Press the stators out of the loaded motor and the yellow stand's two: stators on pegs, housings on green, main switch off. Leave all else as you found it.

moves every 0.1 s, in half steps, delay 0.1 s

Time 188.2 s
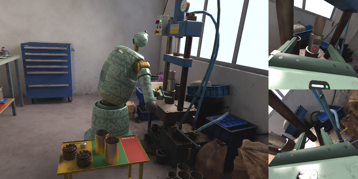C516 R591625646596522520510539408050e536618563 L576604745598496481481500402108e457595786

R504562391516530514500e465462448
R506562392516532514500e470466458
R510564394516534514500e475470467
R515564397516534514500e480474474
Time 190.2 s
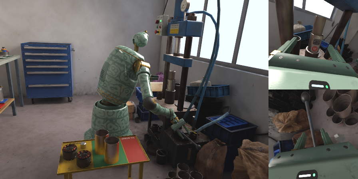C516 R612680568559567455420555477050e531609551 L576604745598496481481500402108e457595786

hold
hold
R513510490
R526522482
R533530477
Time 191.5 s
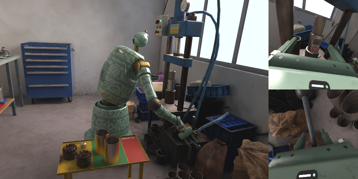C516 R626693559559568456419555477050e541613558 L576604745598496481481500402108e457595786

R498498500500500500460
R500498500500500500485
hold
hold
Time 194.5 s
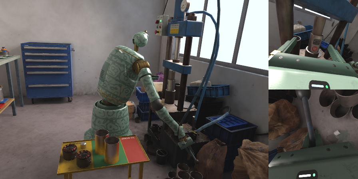C516 R626715559553581474415553492013e549617569 L576604745598496481481500402108e457595786

hold
hold
hold
hold
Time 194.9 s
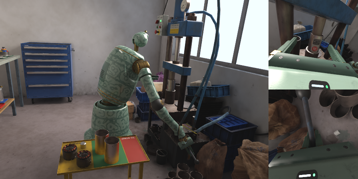C516 R626715559553581474415553492013e549617569 L576604745598496481481500402108e457595786

hold
hold
hold
hold
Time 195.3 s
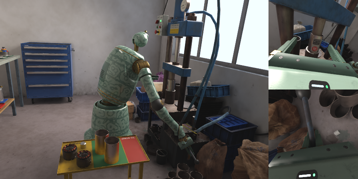C516 R626715559553581474415553492013e549617569 L576604745598496481481500402108e457595786

hold
hold
hold
hold
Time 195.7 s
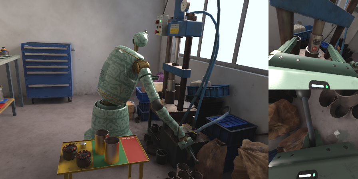C516 R626715559553581474415553492013e549617569 L576604745598496481481500402108e457595786

hold
hold
hold
hold
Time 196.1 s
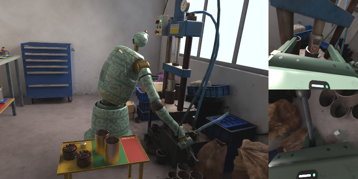C516 R626715559553581474415553492013e549617569 L576604745598496481481500402108e457595786

hold
hold
hold
hold
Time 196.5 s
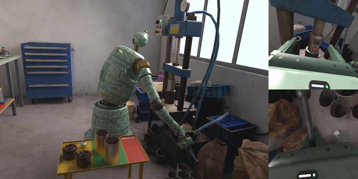C516 R626715559553581474415553492013e549617569 L576604745598496481481500402108e457595786

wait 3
R498496502494496499500
R500460498483496496500
R503418496471496492500
R502396500466496488500
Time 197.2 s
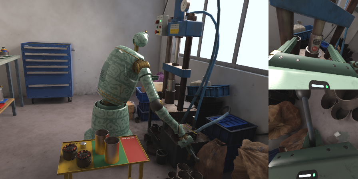C516 R626709558553578468416553488014e547616566 L576604745598496481481500402108e457595786

R503398506468498488500
R501434506479498493500
R503472504
R502492502
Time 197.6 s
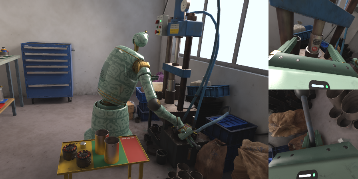C516 R626693559558568456419554478013e541613558 L576604745598496481481500402108e457595786

hold
hold
hold
hold
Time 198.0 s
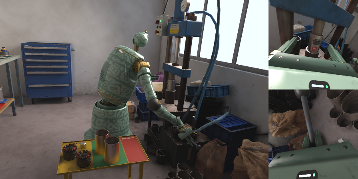C516 R626693559558568456419555478013e541613558 L576604745598496481481500402108e457595786

R502540498512500502500
R502586498527500507500
R498612502532500510500
R495604511530498510500
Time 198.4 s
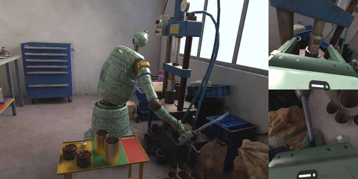C516 R626707558555576467417555488014e545616564 L576604745598496481481500402108e457595786

R495566511517498506500
R497528506
hold
hold
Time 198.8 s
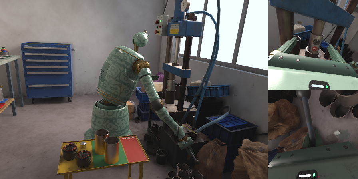C516 R626715559553580474416553493013e548617569 L576604745598496481481500402108e457595786

hold
hold
hold
hold
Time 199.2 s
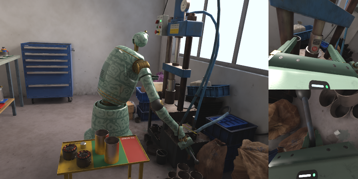C516 R626715559553581474416553493013e548618569 L576604745598496481481500402108e457595786

hold
hold
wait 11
R499504504
R498498502494496499500
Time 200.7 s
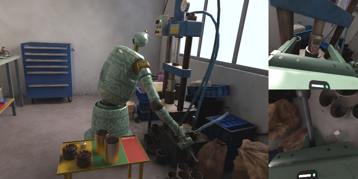C516 R626715559553581474416553493013e548618569 L576604745598496481481500402108e457595786

R500484500490496499500
R502450498479496497500
R503416496471496492500
R502400502468496490500
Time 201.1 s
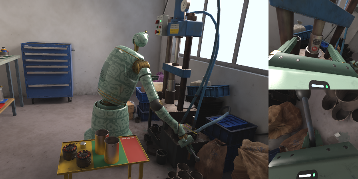C516 R626708558554577467416553487014e546616565 L576604745598496481481500402108e457595786

R503408506470498490500e479482466
R503442506
R503476504494498497500
hold
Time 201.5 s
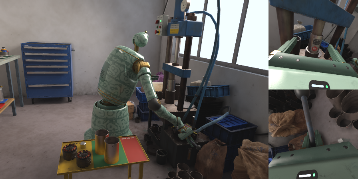C516 R626694559558569456419554478013e541613558 L576604745598496481481500402108e457595786

hold
R502494502
hold
hold
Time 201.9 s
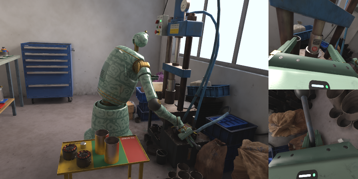C516 R626693559558568456419554478013e541613558 L576604745598496481481500402108e457595786

R501452510485500496500
R499408520473500492500
R496388533466500490500
R495398537471500492500
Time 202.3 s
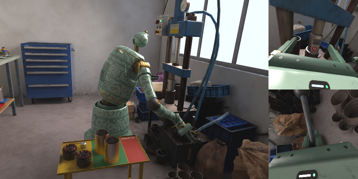C516 R625682561561560448421554470014e539612557 L576604745598496481481500402108e457595786

R496430529483502494500
hold
hold
R503486506502504498500
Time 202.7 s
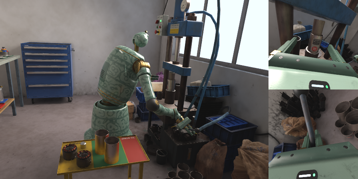C516 R624673565563552442423552463013e537613557 L576604745598496481481500402108e457595786

hold
hold
hold
hold
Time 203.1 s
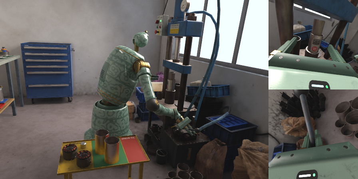C516 R624673565563552442423552463013e537613557 L576604745598496481481500402108e457595786

hold
hold
hold
hold
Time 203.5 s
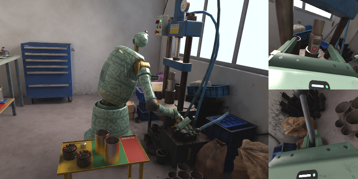C516 R624673565563552442423552463013e537613557 L576604745598496481481500402108e457595786

hold
hold
hold
hold
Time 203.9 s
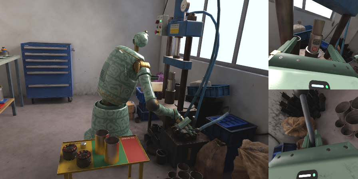C516 R624673565563552442423552463013e537613557 L576604745598496481481500402108e457595786

hold
hold
hold
hold
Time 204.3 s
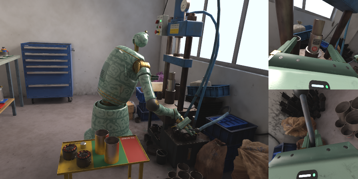C516 R624673565563552442423552463013e537613557 L576604745598496481481500402108e457595786

hold
R503488506
R503492504
R504502499506504499500
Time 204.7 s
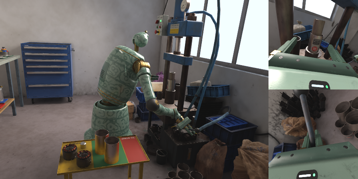C516 R624673565563552442423552463013e537613557 L576604745598496481481500402108e457595786

R506534487516504502500
R509568477529502504500
R509586477533502506500
R508582481529502506500
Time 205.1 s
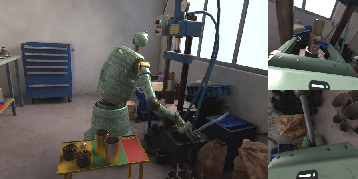C516 R625686560560563451421554473014e539612557 L576604745598496481481500402108e457595786

R505550491517502504500
hold
hold
hold
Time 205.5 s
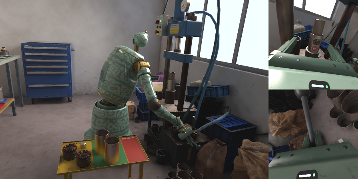C516 R626693559559568456419555478013e541613558 L576604745598496481481500402108e457595786

R502452512486500498500
R499410522473500493500
R497390535466500490500e489498495
R495396539468502490500
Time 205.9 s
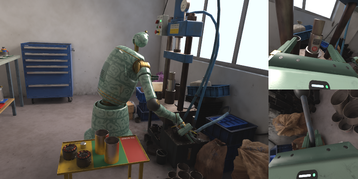C516 R625683561561560448421554470014e539612556 L576604745598496481481500402108e457595786

R496428531481502494500
R500466516
hold
hold
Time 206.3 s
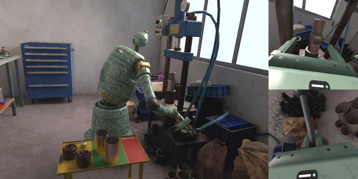C516 R624672564563551441423552463013e538613557 L576604745598496481481500402108e457595786

hold
hold
hold
hold
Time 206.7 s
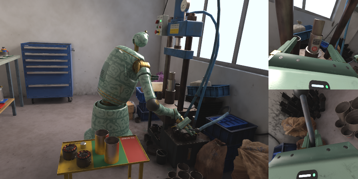C516 R624672564563551441423552463013e538613557 L576604745598496481481500402108e457595786

hold
R503492506
R505518493512504500500
R508550483523504503500
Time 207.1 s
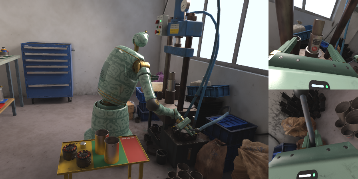C516 R624675564562554443422552465013e538612556 L576604745598496481481500402108e457595786

R509576477529502504500
R509584479531502506500
R506564487523502505500
R503536496513502504500
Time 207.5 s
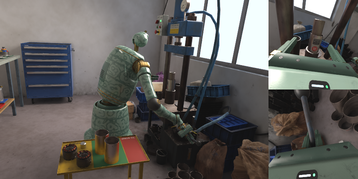C516 R626690559559566453420555475014e540612557 L576604745598496481481500402108e457595786

R504512499
hold
R502498502500500500500
hold
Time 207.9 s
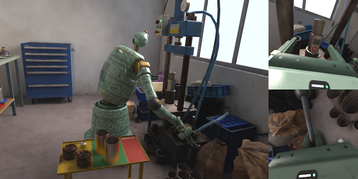C516 R626693558558568456419555478013e541612558 L576604745598496481481500402108e457595786

R502496502
L502502498
L519514491503502506500
L538530483504506512500
L557548476504508518500
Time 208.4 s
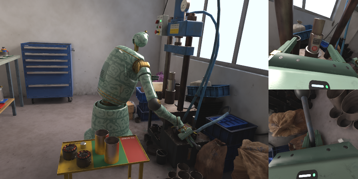C516 R626693558558568456419555478013e541612558 L577605744598498480480501402108e458595786

L569560471505510524500
L576564468507512525500
L574564468507512525500
L559554474507510521500
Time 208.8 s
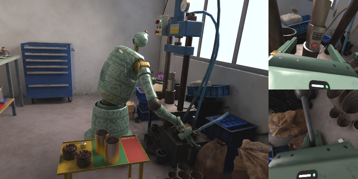C516 R626693558558568456419555478013e541612558 L592616738596513474473501404108e476597787

R502496502 L542538480504508516500
L521520491
L508506497501502504500
hold
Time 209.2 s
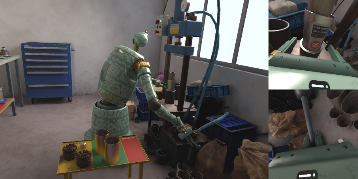C516 R626693558558568456419555478013e541612558 L601625734592523469468500405108e490595787

hold
hold
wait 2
L498502500
hold
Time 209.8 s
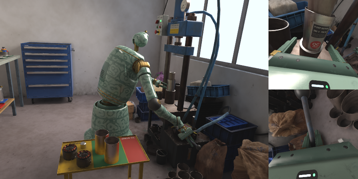C516 R626693558558568456419555478013e541612558 L602625734592524469468500405108e490594787

L500500500
hold
hold
L517502494
L535506487
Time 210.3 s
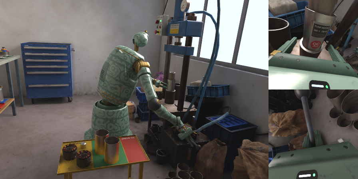C516 R626693558558568456419555478013e541613558 L602625734592524469468500405108e491595787

L546508484
L549508486
L545508486
L539508487
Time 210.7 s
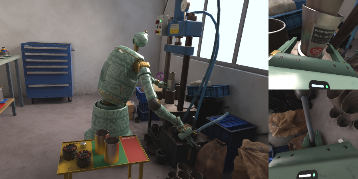C516 R626693558558568456419555478013e541612558 L611627731592524468467500405108e499597784

L523504493
L508500497500500500460
L498498500500500500460
L498498500500500500460
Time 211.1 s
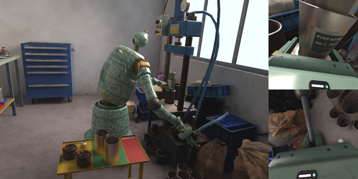C516 R626693558558568456419555478013e541612558 L616628730592524468467500405087e504598781

L498498502500500500490
L500498502500500500490
L500498502500500500490
hold
L499496504
L497494504
hold
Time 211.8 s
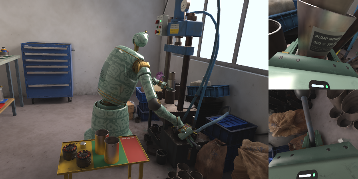C516 R626693558558568456419555478013e541612558 L616628729592524468467500406083e504598781

L495492505
hold
hold
hold
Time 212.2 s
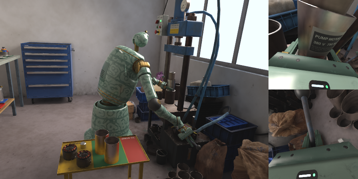C516 R626693558558568456419555478013e541612558 L616628729592524468467500406083e503597781

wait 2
L497488504
L497486504
L497482504
L496480503
hold
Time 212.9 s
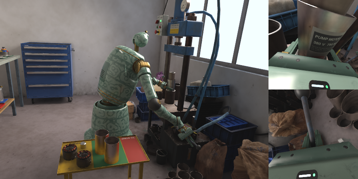C516 R626693558558568456419555478013e541612557 L616628729592525468467500406083e504597782

hold
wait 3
L496476503
L496472503
hold
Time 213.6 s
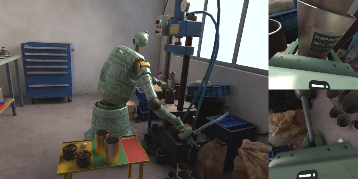C516 R626693558558568456419555478013e541612557 L616628729591525468467500405083e504596782

hold
hold
hold
hold
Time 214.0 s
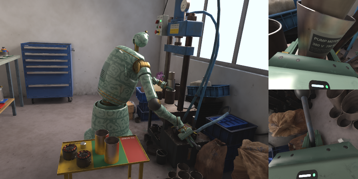C516 R626693558558568456419555478013e541612557 L615628729591526468468499405083e504596782

L498474502
L498472502
L499472504502500498500
L497472504504500499500
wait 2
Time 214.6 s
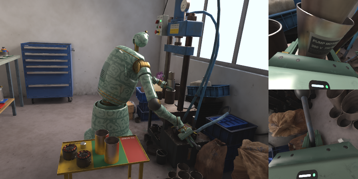C516 R626693558558568456419555478013e541612558 L615627730591528469468500405083e505594783

L499478504
hold
hold
hold
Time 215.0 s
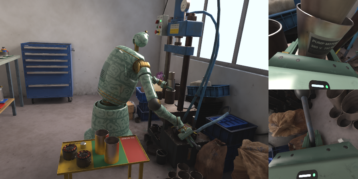C516 R626693558558568456419555478013e541612558 L615627730591528469468500405083e505593783

L499482504501500496500
L499488504
L499492504
L499496504
hold
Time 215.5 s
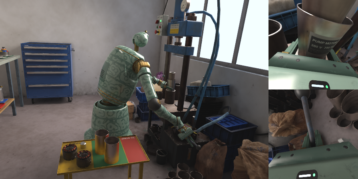C516 R626693558558568456419555478013e541612558 L615627730591528469468500405083e505594783

L499496504502500498527
hold
hold
hold
